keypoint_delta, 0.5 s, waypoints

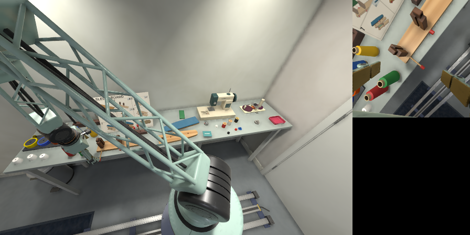R -572 727 428, -14 95 28, 61 31 -73, 175. Base. Camera 850, 0 70 71, 100 0 0

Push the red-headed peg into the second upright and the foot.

R520569586512544468380448378 B500500500
